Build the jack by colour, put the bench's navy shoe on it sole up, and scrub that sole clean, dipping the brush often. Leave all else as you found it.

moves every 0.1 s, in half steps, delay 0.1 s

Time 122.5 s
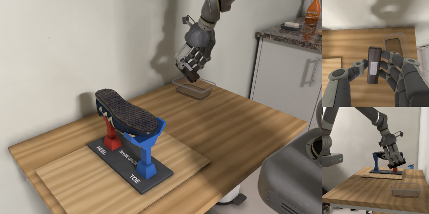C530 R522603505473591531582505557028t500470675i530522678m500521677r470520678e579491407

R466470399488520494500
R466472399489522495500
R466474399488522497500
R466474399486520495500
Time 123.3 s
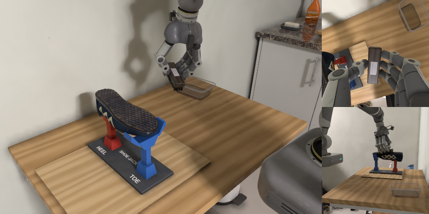C530 R508591460487597521596507527028t500470675i530522678m500521677r470520678e583484384

R465478397488522494500
R463480398488520494500
R465480397488520497500
R465482397488520497500
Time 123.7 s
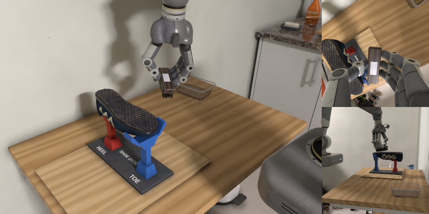C530 R500586438493599515599506511028t500470675i530522678m500521677r470520678e584484379

R465482397488520497500
R463486396486522495500
R465492397486522495500
R467496400488520497500
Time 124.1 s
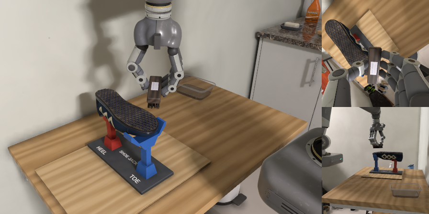C530 R492583415498600507600503494028t500470675i530522678m500521677r470520678e583484377

R469498406489518498500
R475498422490516497500
R482500444493512498500
R490502473
